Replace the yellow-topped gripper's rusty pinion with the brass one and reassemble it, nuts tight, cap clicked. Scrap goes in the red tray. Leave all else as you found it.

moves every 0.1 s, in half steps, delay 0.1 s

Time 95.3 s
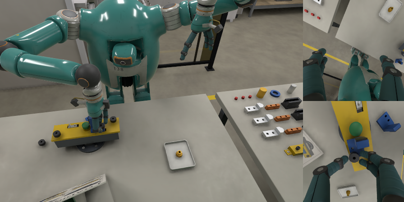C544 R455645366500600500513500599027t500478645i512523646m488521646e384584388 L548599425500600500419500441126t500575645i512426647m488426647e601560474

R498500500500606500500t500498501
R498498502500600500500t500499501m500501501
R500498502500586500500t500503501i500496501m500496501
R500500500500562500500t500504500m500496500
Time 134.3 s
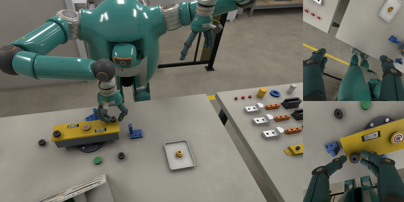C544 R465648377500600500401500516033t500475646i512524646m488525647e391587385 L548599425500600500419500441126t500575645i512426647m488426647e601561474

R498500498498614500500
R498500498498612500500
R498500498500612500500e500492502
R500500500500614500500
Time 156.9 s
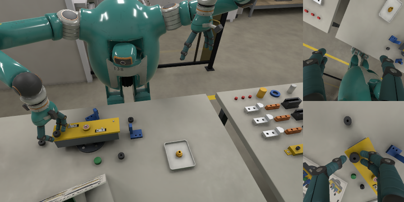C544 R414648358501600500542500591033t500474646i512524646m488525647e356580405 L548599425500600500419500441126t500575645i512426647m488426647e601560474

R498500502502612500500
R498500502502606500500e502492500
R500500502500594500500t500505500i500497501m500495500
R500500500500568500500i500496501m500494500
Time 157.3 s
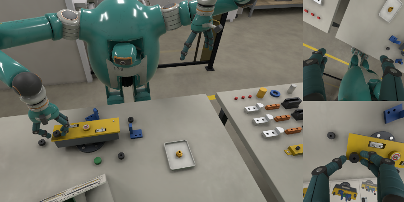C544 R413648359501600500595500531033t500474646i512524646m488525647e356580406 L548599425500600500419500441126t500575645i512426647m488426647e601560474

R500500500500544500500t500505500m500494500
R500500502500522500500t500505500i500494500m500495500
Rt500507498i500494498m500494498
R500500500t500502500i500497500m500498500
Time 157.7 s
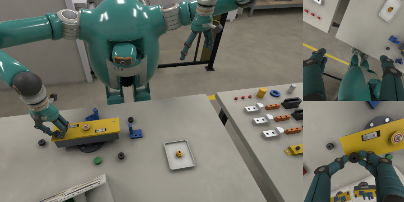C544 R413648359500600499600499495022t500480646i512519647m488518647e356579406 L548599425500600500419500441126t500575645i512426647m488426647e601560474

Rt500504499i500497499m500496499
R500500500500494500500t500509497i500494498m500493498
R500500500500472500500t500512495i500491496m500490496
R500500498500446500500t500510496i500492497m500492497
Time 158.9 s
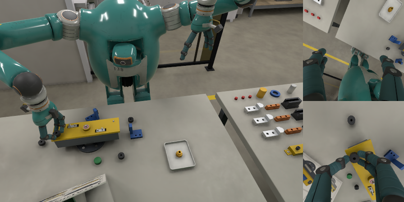C544 R414648358500600500509500600017t500483645i512517647m488516647e356581405 L548599425500600500419500441126t500575645i512426647m488426647e601561474

R502500500500386500500t500506498
R502500500500386500500t500505498i500496498m500495498
R502500500498386500500t500503499i500497499m500496499
R502500500498386500500m500497499
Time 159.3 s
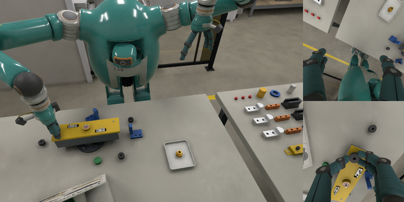C544 R414648359500600500431500573018t500483645i512517646m488517647e356581405 L548599425500600500419500441126t500575645i512426647m488426647e601561474

R500500500500386500500i500496499m500495499
R500500500500386500500t500504498m500495498e500498500
R500500500500386500500
R500500500500386498500
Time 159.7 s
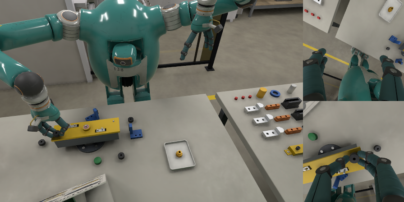C544 R414648359500600500400500497018t500482645i512517646m488517647e356582405 L548599425500600500419500441126t500575645i512426647m488426647e601561474

R500500500500384498500t500507498i500495499m500494498
R500498500500386500500t500510497i500493498m500492498
R500498500498386500500t500512496i500492497m500491497e500496502
R500500500500386500500t500511496i500493498m500492497
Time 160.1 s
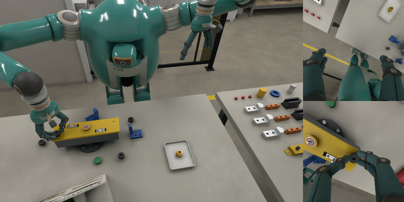C544 R414648359500600500436500423017t500482645i512516646m488516647e356583405 L548599425500600500419500441126t500575645i512426647m488426647e601561474

R500500500500394500500t500509497i500495499m500493498
R500500500500406500500t500506498i500497499m500496499
R500498500500434498500t500502500i500499500m500499500
R500500500500462500500t500499500i500501500m500501500
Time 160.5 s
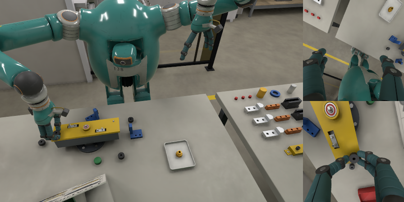C544 R414648359500600499505499400018t500482646i512517647m488516647e355583405 L548599425500600500419500441126t500575645i512426647m488426647e601560474

R500500500500484500500t500498500i500502500m500502500
R502500500500500500500t500497500i500503500m500503500
R500500500500524500500t500496500i500504500m500504500
R500500500500548500500t500495500i500506500m500506500
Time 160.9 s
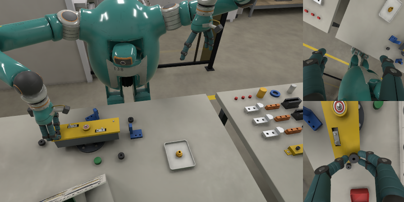C544 R414648359500600499513499401023t500479646i512519647m488519647e355583406 L548599425500600500419500441126t500575645i512426647m488426647e601560474

R502500500500578500500e502492500
R502502500502602500500
R502500500500612500500
R502502500500614500500
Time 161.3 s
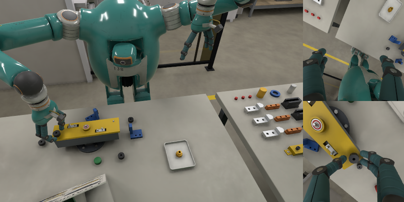C544 R414648359500600500452500412032t500475646i512524647m488524647e356582405 L548599425500600500419500441126t500575645i512426647m488426647e601560474

R502500498500614500500
R500500498502614500500
R500500498500614500500e500492500
R500498498500614500500
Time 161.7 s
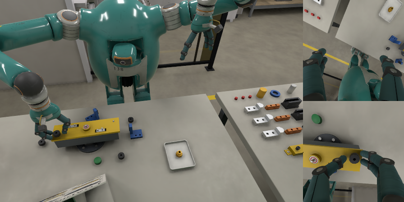C544 R414648359500600500402500478033t500474646i512524647m488524647e356583405 L548599425500600500419500441126t500575645i512426647m488426647e601560474

R500498498500614500500
R500498498500614500500
R498500498500614500500
R498502498500614500500
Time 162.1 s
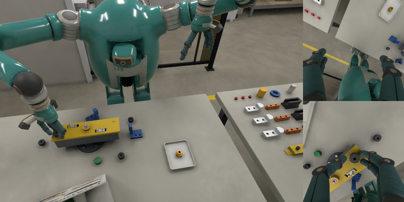C544 R414648359500600499419501558033t500474646i512524647m488524647e356582405 L548599425500600500419500441126t500575645i512426647m488426647e601561474

R498500498500614500500e502492500
R500500500502612500500
R498500500500614500500
R496502500500614500500
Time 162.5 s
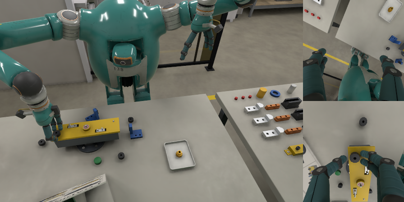C544 R414648358501600500490501599033t500474646i512524647m488524647e356581405 L548599425500600500419500441126t500575645i512426647m488426647e601560474

R498500500500614500500
R498500502502614500500e502492500
R498500502502614500500
R498498500500612500500
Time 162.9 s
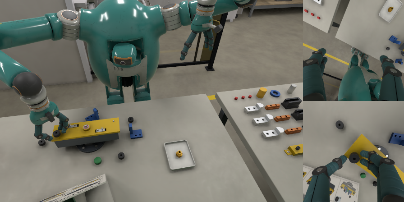C544 R413648359500600500568500573033t500474646i512524647m488524647e356580405 L548599425500600500419500441126t500575645i512426647m488426647e601560474

R498500502500606500500
R500500502500594500500t500506500i500495500m500495500
R500500502500570500500m500494500
R500500500500544500500t500506500i500494500m500494500
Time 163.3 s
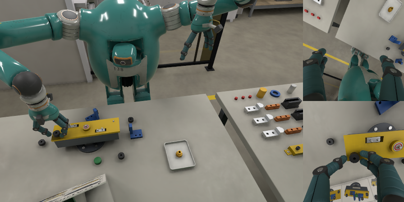C544 R413648359500600499600500509028t500477646i512522647m488522647e356580406 L548599425500600500419500441126t500575645i512426647m488426647e601560474

R500500500500522500500t500502499i500499499m500498499
Rt500509497i500493498m500493498
Rt500514494i500489496m500490496
Rt500518492i500486495m500486495
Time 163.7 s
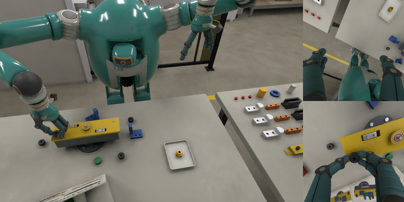C544 R413648359500600499600500494018t500482645i512518646m488517646e356580406 L548599425500600500419500441126t500575645i512426647m488426647e601560474

R500500500500494500500t500517493
R500498500500472500500
R500498500500446500500m500489496
R502498500500416500500e504494498
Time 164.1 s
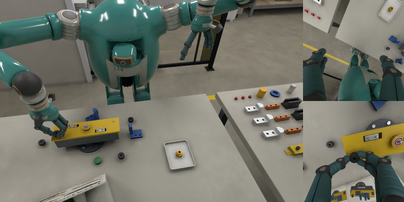C544 R413648359500600499600500509016t500484645i512517646m488516646e356580406 L548599425500600500419500441126t500575645i512426647m488426647e601560474

R502498500500396500500
R502498500500388500500
R502498500500386500500
R502498500500386500500
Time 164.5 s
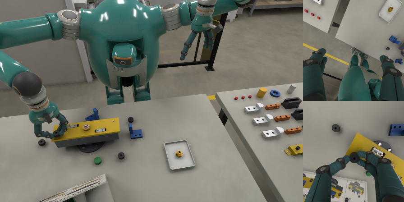C544 R414648358500600500566500575016t500483645i512517646m488516646e356580405 L548599425500600500419500441126t500575645i512426647m488426647e601560474

R502498500500386500500t500515494i500488496m500490496
R502498500500384500500
R500498500498386500500e500498500
R500498500498386500500
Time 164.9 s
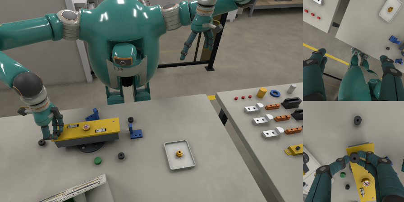C544 R414648358500600500487500599016t500484645i512517646m488516646e356581405 L548599425500600500419500441126t500575645i512426647m488426647e601560474

R500498500500386500500t500514494
R500500500500386500500
R500498500500386500500i500489496
R500498500498384500500t500513495m500490497e498498502
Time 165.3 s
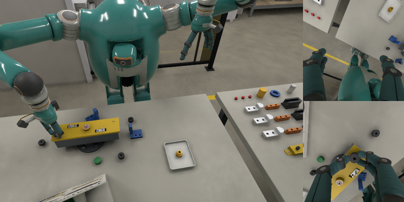C544 R414648359500600500417500556016t500484645i512517646m488516646e356582405 L548599425500600500419500441126t500575645i512426647m488426647e601561474

R500498500498384498500
R500498500500386498500
R500500500500386500500
R500500498498386500500e500498500
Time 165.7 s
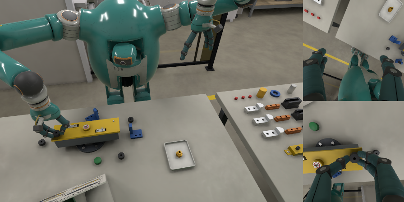C544 R414648359500600500403500474016t500483645i512517646m488516646e356582405 L548599425500600500419500441126t500575645i512426647m488426647e601561474

R500498498498386500500t500512495i500490497m500491497
R500498498500384500500m500492497
R500498498500386500500i500491497
R500500498500394498500t500511496
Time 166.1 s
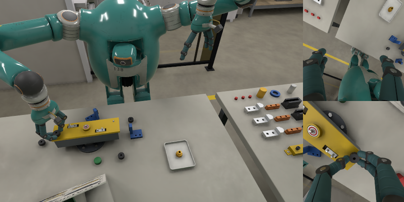C544 R414648360500600500456500410016t500483645i512517646m488516646e356582405 L548599425500600500419500441126t500575645i512426647m488426647e601561474

R500500498500406498500t500509497i500493498m500494498e500496502
R502498498500434500500t500503499i500498499m500498499
R502498500500462500500t500499500i500501500m500501500
R502500500t500498500i500502500m500502500
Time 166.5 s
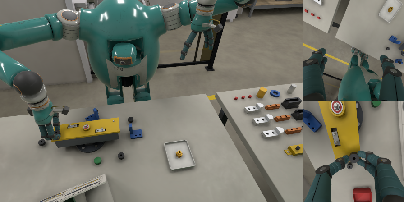C544 R414648359500600500513500401018t500482646i512518646m488516646e355582406 L548599425500600500419500441126t500575645i512426647m488426647e601560474

R502500500500500500500t500497500i500503500m500504500
R502500500500522500500t500497500i500504500m500505500
R502500500500548500500t500494499i500505500m500507500
R502500500500578500500t500496499m500505500
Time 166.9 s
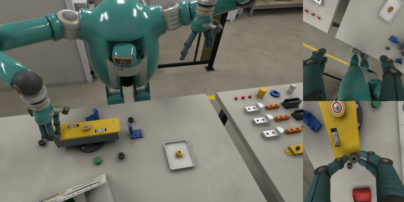C544 R414648359500600500506500400026t500478646i512521646m488520646e356582405 L548599425500600500419500441126t500575645i512426647m488426647e601560474

R502500500500602500500t500497500
R502500500500612500500
R502500500500614500500
R500500500500614500500e500492500
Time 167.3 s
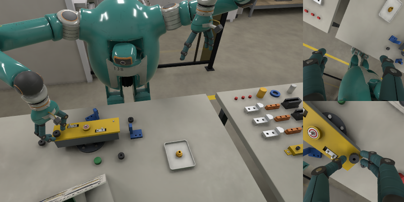C544 R414648359500600500436500423033t500474645i512524646m488524646e356583405 L548599425500600500419500441126t500575645i512426647m488426647e601560474

R500500498500616500500
R500500498500616500500
R502500498500614500500
R500500498500614500500
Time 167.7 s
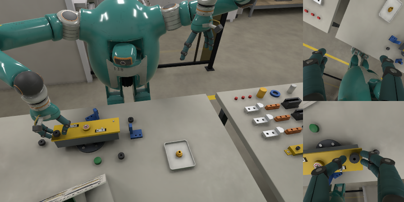C544 R414648359500600499400500498033t500474645i512524646m488524646e356582405 L548599425500600500419500441126t500575645i512426647m488426647e601561474

R500500498500614500500
R498500498500614500500e502492500
R498500498502614500500
R498498498500614500500
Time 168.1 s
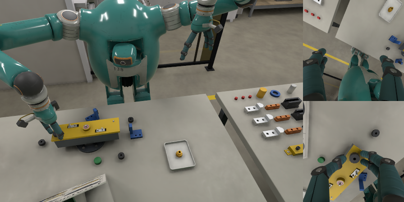C544 R414648359500600499432501574033t500474645i512524646m488524646e356581405 L548599425500600500419500441126t500575645i512426647m488426647e601561474

R498500500500614500500
R498500500500614500500
R498500500502614500500e502490500
R498500500500614500500
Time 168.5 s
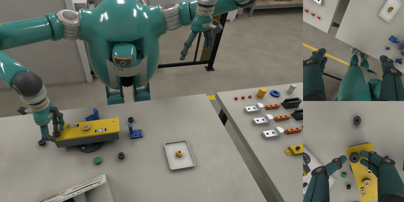C544 R414648359500600499511500599033t500474645i512524646m488524646e356581405 L548599425500600500419500441126t500575645i512426647m488426647e601560474

R498500500500614500500
R498502502500616500500
R498500502502614500500
R498500502502606500500
